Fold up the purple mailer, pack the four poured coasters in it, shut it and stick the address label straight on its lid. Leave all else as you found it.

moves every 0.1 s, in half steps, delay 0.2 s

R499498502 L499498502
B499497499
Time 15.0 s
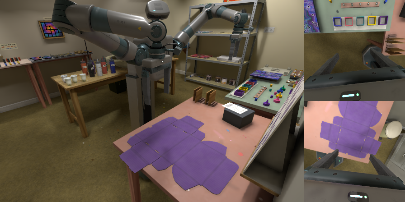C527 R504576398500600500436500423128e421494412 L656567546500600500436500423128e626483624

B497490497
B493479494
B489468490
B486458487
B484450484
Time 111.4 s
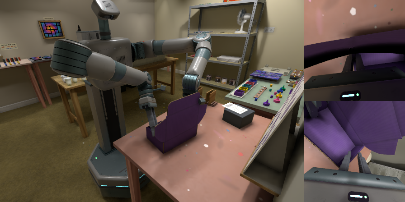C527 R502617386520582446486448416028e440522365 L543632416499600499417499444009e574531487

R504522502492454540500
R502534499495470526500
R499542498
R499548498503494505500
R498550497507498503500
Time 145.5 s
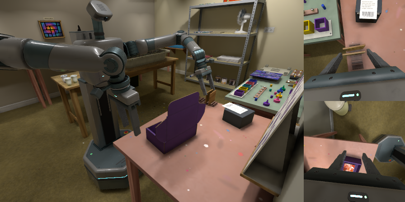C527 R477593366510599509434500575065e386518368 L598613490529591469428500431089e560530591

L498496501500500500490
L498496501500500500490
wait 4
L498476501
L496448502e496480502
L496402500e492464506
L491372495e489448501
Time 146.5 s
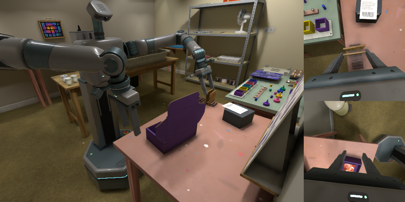C527 R478593366510599509434500575065e386518368 L598610490529591470428500431089e560529592

L468370469503502501500
L438390439506506504500
L405432408510510506500
L387470388511512510500e512444377
L375496378511512510500e510450358
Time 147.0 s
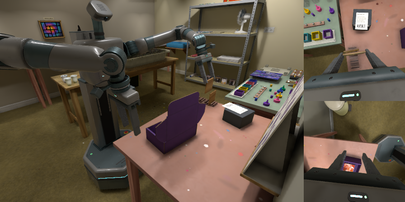C527 R477593366510599509434500575065e386518368 L590587482527592471426500433089e559517586

L372504375511512510500e505456347
L372506375511512510500e498466342
L374504374510510511500e490474339
L375506373509508509500e480478337
L378506370508506507500e470484335
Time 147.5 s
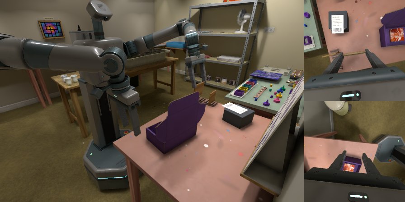C527 R477593365510599509434500575065e386517368 L565588456518596478421501439089e560508555

L380506369507504506500e459488335
L382506368504502505500e450496335
L384506367504500505500e441502340
L385506366504500503500e434512343
L387510370504500505500e425520347
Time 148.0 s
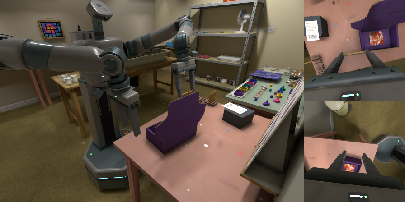C527 R477593365510599509434500575065e386517368 L540589428513598483419501441089e551505521

L392520376e423530357
L417550404502500504500e440544387
L444580438e463558418
L476594472e486560451
L494586492
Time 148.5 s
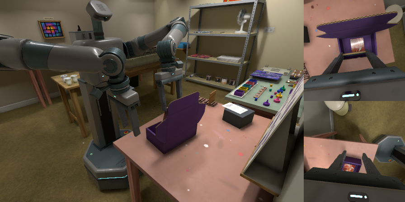C527 R477593365510599509434500575065e386517368 L519599404511599486419501441089e537511494

L500564500
L504542498
L511530486497500499500
L524526471496500497500
L530532461496500495500
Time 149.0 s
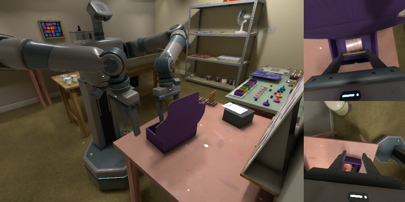C527 R477593365510599509434500575065e386518368 L520610402510598485419500441089e537519490

L534546455493500494500
L531558459493500494500
L526568466493500494500
L518570478493502494500
L513562485493500494500
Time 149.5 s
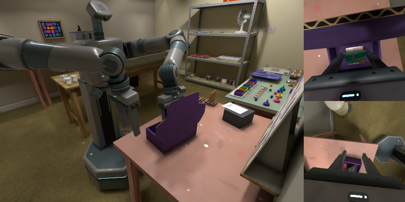C527 R477593365510599509434500575065e386518368 L526620393513597482419500441090e535527485

L508542494
L504522498496500497500
hold
hold
L502502504
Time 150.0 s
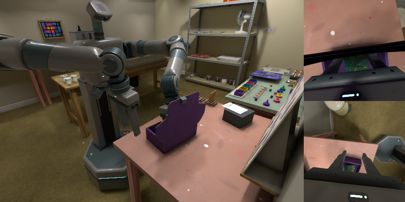C527 R477593365510599509434500575065e386518368 L527627391515597480419500441089e535532484

hold
L499498503500500500500
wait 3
L499496503500500500529
hold
hold
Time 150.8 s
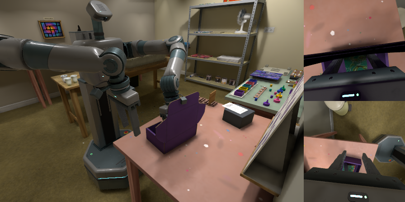C527 R477593365510599509434500575065e386518368 L527627391515597480419500441106e534532484

hold
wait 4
L502498504497500499500
L503498505
hold
hold
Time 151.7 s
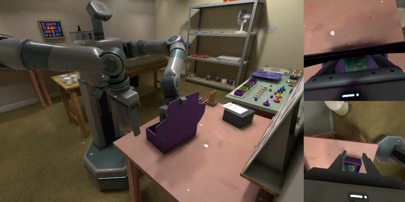C527 R477593365510599509434500575065e386518368 L527627391515597480419500441118e535532484

hold
L494482512
L488460521
L478420537
L475392554
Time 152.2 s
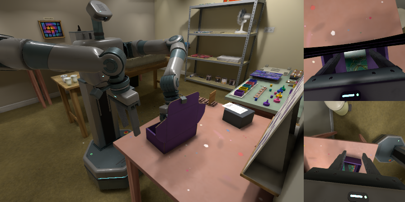C527 R477593365510599509434500575065e386518368 L527625393515597479419500441118e536530485

L497390581499500498500
L532410604
L571442621497500499500e567450617
L599468628497500499500e573472629
L613486630497500499500e572488636
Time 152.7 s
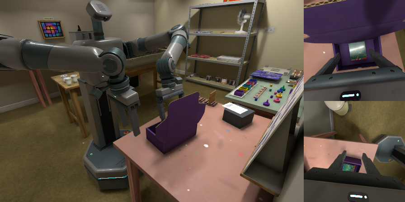C527 R477593365510599509434500575065e386518368 L529606409517596478419500441118e544515501

L615494631496500497500e564496640
L615494631496498497500
L614494632496494495500
L614494632496490495500
L612494633496488495500e529512641
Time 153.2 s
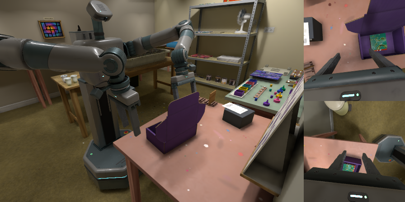C527 R477593365510599509434500575065e386518368 L551604433518595475419500441118e557512532

L613494635496484495500e521514641
L611494635495482494500e513516638
L611494635495480494500e506522639
L610494634494480492500e499526633
L607496631495480494500e497546630
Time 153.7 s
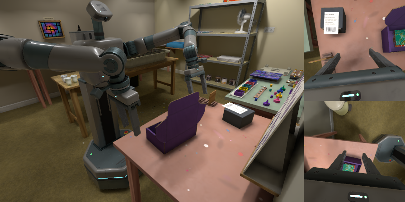C527 R477593365510599509434500575065e386518368 L574603460524593473425500433118e562515563

L599494624495480494500e493554621
L582496603496484495500
L561496577497488495500
L534496544498492496500
L514496520
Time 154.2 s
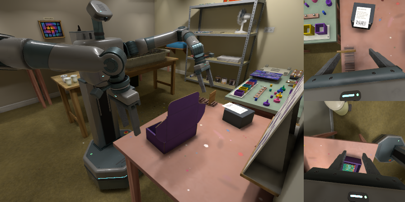C527 R477593366510599509434500575065e386518368 L595602485531591472435499424118e560524587

hold
hold
hold
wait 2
L497498499
L496498497
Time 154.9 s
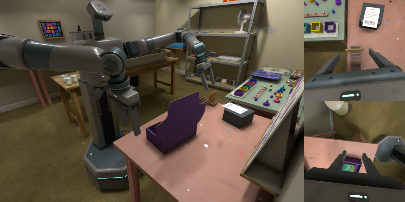C527 R477593366510599509434500575065e386518368 L598602489533591473437500422118e560525590

hold
hold
hold
L502508495500502500500
L506522490
L513538485
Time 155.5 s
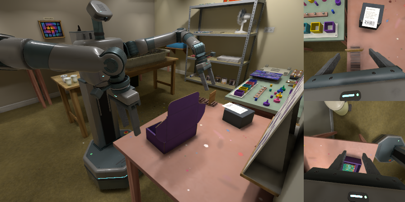C527 R477593366510599509434500575065e386518368 L598602488533591473437500423118e560525589

L516546483500502500500
L515544484
L512538488
L507524492
hold
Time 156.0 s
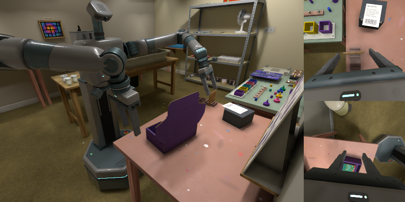C527 R477593366510599509434500575065e386518368 L601611485532591473436500423118e562528585

hold
hold
L498498501500500500460
L498498501500500500460
L498498501500500500460
L497498499500500500460
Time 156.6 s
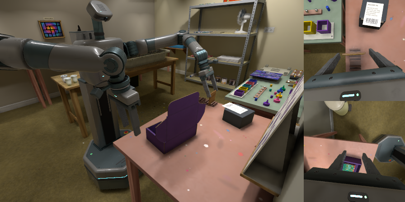C527 R477593366510599509434500575065e386518368 L602613485532591473436500423089e562529584

L498498501499500498490
L498498501499500498490
L496498502500500500490
hold
hold
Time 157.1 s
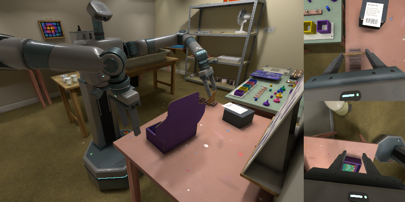C527 R477593366510599509434500575065e386518368 L602613485532591472436499423089e562529584

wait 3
L498476501e498484496
L498448501
L500402500
L492374497502500499500
L467370473503506501500
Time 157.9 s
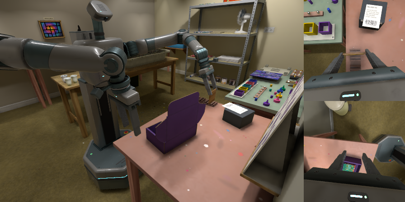C527 R477593366510599509434500575065e386518368 L602607485532591473436499423089e561526584

L437390446506510504500e496438449
L405430412510516506500e501440413
L385468393511520510500e504450387
L372494384512522512500e503462372
L368504381512522512500e500472365
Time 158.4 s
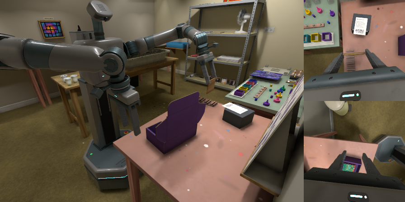C527 R477593366510599509434500575065e386518368 L589587473527593474430501429089e561514574

L368506381510520511500e493476359
L370506380509518509500e486480354
L372506379509514509500e478484351
L374506379508510507500e469488346
L375506378505506506500e462494345
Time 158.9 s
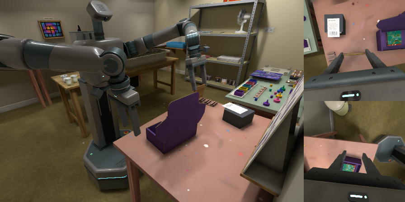C527 R477593365510599509434500575065e386518368 L560588445516597480420501440089e559508545

L376504375505504506500e451496346
L378506374504502505500e442502346
L379506376504500505500e432508348
L382508377504500505500e425516352
L387516383e423526362
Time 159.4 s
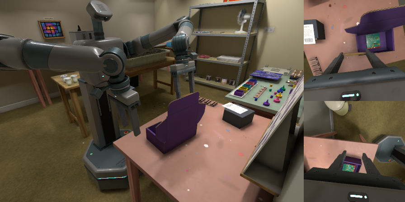C527 R477593365510599509434500575065e386518368 L537590421513598484419501441089e548507513

L410546408502500504500e438540388
L440576440
L472590474
L491580491
L499556498
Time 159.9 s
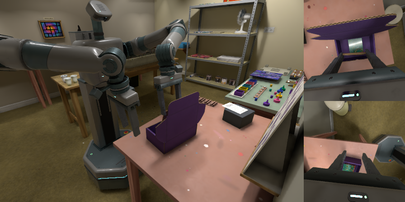C527 R477593365510599509434500575065e386518368 L520601403511598486419500441089e537514492

L505540496
L512528483499500498500
L524526471496500497500
L532532460494500496500
L535546457491500495500
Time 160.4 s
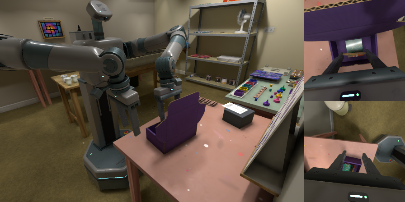C527 R477593365510599509434500575065e386518368 L522610399512598486419501441089e536520489

L532558460491500495500
L527566467491500495500
L520568477492500497500
L513560485492500497500
L506542495
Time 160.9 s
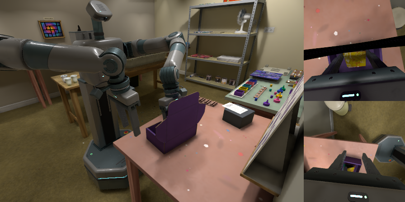C527 R477593365510599509434500575065e386518368 L528620391515597482419501441090e534529484

hold
hold
hold
L499502503
hold
L499502503497500499529
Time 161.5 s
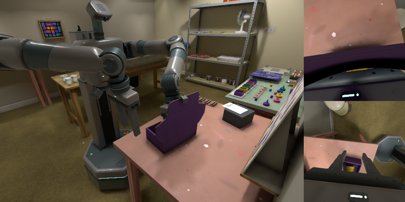C527 R477593365510599509434500575065e386518368 L528625390515597480419501441089e534532483

hold
hold
L501496502498500501500
hold
hold
hold
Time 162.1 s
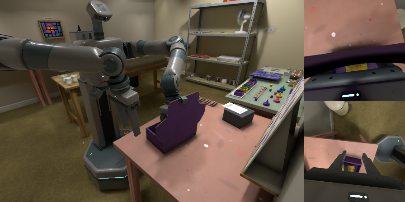C527 R477593365510599509434500575065e386518368 L528626390515597479419500441118e535533484

hold
hold
L501498506
hold
hold
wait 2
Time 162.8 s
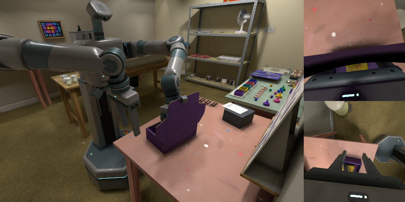C527 R477593365510599509434500575065e386518368 L529626391515597479419500441118e535532484

R499498503500500500475 L493478514e499480503
L485456525e504460514
L476420542500498500500e511436528
L471398556501492502500e514424540
L490388567501472506500
L517392569502448510500
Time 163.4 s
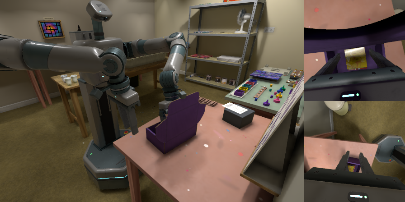C527 R477593365510599509434500575040e386518368 L525616396516597479420500440118e537523488

L545404567504428514500
L561414562505418515500
L566422559506414517500
R503500501 L567426557506412517500
R514508493506504493500 L567428552505414515500e505472524
